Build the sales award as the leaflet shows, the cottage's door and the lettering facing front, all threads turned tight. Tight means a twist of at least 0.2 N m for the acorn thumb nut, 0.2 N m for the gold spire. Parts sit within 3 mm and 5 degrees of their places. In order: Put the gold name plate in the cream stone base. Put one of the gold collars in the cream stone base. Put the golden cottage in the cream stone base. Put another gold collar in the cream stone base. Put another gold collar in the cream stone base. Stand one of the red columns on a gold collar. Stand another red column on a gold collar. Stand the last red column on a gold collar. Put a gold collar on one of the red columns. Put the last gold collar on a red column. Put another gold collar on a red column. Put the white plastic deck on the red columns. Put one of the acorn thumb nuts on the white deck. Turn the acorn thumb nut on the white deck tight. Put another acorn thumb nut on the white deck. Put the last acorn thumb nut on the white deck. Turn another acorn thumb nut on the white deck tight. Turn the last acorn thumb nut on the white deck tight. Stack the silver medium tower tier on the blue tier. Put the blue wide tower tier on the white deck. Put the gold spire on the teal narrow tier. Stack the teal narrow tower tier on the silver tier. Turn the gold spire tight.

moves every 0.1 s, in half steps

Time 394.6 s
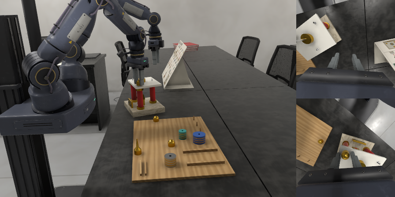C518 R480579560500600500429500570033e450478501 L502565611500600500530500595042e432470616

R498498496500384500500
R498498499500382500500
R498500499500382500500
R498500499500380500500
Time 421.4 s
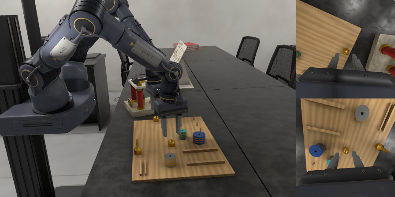C518 R512605469500600500406500466042e455498444 L498604528500600500467500594042e459489566

R496546505 L498550503
R498544503 L499544502
R497534500 L498534503
R499518502 L499518502
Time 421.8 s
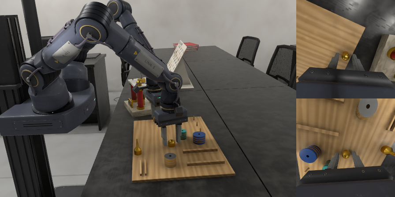C518 R511614469500600500406500466042e458502445 L498613528500600500467500594042e462494563

hold
R499498502
R499498502500500500493 L499498502500500500493
hold
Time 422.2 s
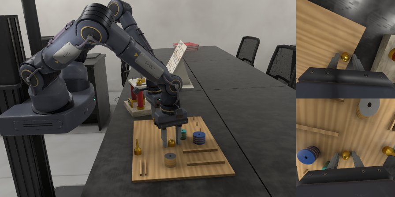C518 R511615469500600500406500466039e458503445 L498614528500600500467500594042e463495563

hold
R497496500498500499493
hold
R499498502500500500493 L499498502498500499493
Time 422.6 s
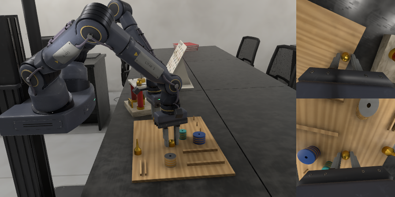C518 R511614469500600500406500466025e458503445 L498614528500600500467500594029e463495563

hold
R499500502500500500493 L499498502500500500493
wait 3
L499498502500500500493
L499498502500500500504
hold
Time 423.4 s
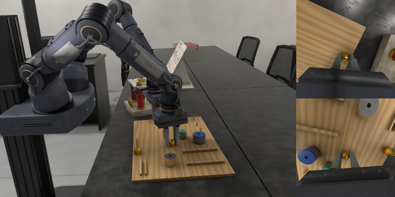C518 R511614469500600500406500466025e458503445 L498614528500600500467500594025e463495563

hold
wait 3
L497478500
R498496503 L497454500
R493482510 L499422502
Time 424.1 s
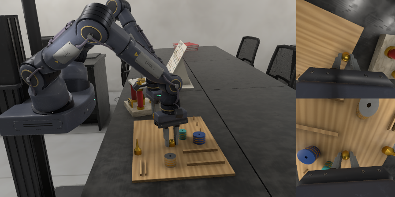C518 R511614469500600500406500466025e458503445 L498609528500600500467500594025e461492564

R486464522 L499402502
R469452549500496500500 L498388503
R452452576500494500500 L498386503
R444454590500494500500 L499390509
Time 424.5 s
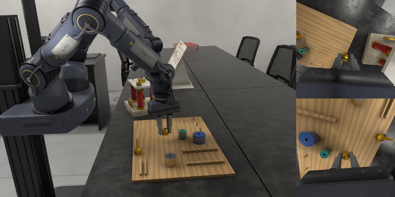C518 R504605480500600500407500464025e455495448 L498586529500600500467500594025e453481570

R442454597500492500500 L498392520500498500500
R443456595500492500500 L498416550500492500500
R442456594500492500500e490468535 L498440580500486500500
R441454595500494500500 L499466603500482500500
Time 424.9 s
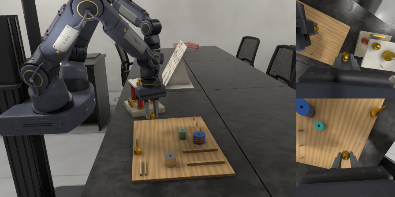C518 R494598497501600500409500460025e452486456 L498572537500600500462500593025e445472579

R441454595502494501500 L498484612500482500500
R441456595502492501500 L498494615500482500500
R445456593500492500500 L499494610500482500500
R446454594500492500500 L498494612502482501500
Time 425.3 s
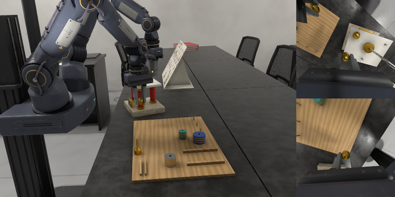C518 R481587519501600500411501454025e450480465 L498569563500600499449501586025e439468592

R451454595499494502500 L498494612502482501500
R460452599502492501500 L499494613500482500500
R468452603502492501500 L498494612500482500500
R476450604500492500500 L499494610500482500500
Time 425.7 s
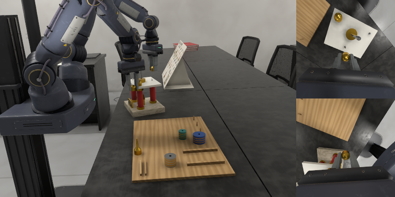C518 R473578539500600500414500450025e450477475 L498568586500600499439500579025e434467601

R481450605500492500500 L499492610501482498500
R486450604500492500500 L499492610501482498500
R486450604500492500500 L499492610502482501500
R488450605500492500500 L499494610502482501500
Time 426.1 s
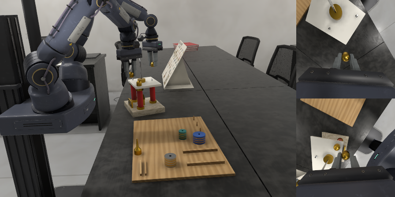C518 R471568561500600499417499445025e451478490 L498567609500600499429500570025e431467608

R486450604503492500500 L499494610500482500500
R486448604503492500500 L497492609500482500500
R485454603501492498500 L498492612501482498500
R487486589500492500500 L498494608503482500500
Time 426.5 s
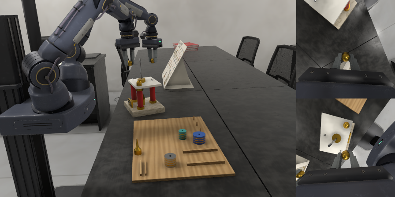C518 R468558582500600500420500440025e451481505 L498566632500600499421501561025e431469614

R490522572500494500500e511538567 L498494602500482500500
R497544542e515536543 L499494583500486500500
R498552516 L498494560501490498500
R498548499 L499494529
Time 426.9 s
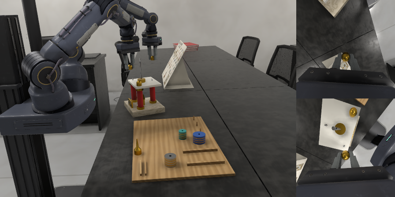C518 R467567590500600500421500439025e454487515 L498565648500600500415501553025e433472618

R498542496
R498524496
hold
hold
R498498499
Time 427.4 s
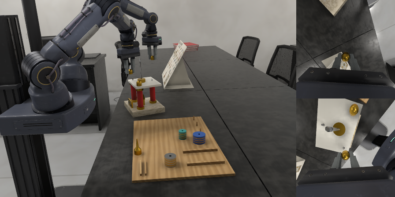C518 R467572590500600500421500439025e455489516 L498565649501600500415501553025e433472619

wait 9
R496498495 L498498496
R497500493
L498496496
hold
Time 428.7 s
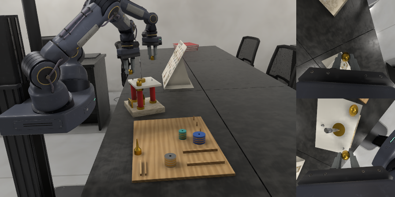C518 R467572589500600500421500439025e455489516 L498565648501600500415501553025e433472618

hold
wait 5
R507506497
R515516496
R515524496498500499500
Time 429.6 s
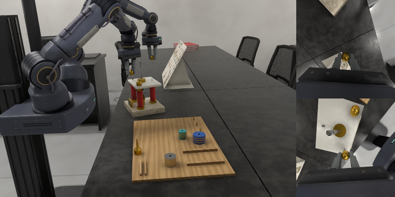C518 R468573589500600500421500439025e456490516 L498565648501600500415501553025e433472618

R507522497
R500518500
R498514499
R497512498
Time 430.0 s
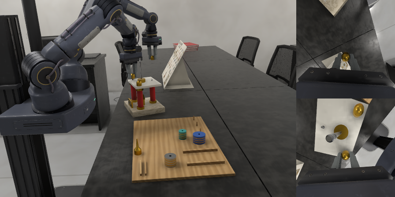C518 R470578589500600499421500439025e457492517 L498565648501600500415501553025e433472618

R498512496
R498506499500500500504
hold
hold
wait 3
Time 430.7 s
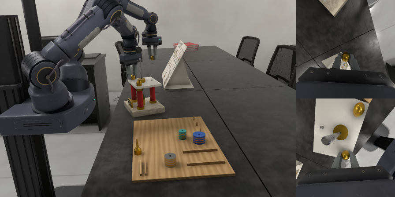C518 R470579589500600499421500439025e457492517 L498565648501600500415501553025e433472618

R498504499500542500490
R498504499500586500500
R498504499501610498500
R497504498501612498500
